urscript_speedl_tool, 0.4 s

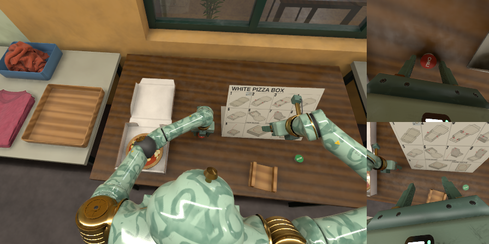R 329 690 304, -9 92 39, 98 1 21, 68. L 69 974 389, -1 100 0, 100 1 -7, 59. Base. Camera 997, -3 90 43, 100 3 0

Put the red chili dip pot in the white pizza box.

speedl(in_tool([0.000, 0.000, 0.000, 0.00, 0.00, 0.00]), a=5) # right
rq_move(97) # right
speedl(in_tool([0.000, -0.001, 0.013, -0.01, 0.00, 0.00]), a=5) # left
rq_move(129) # left
set_base([0.000, 0.000, 0.000])
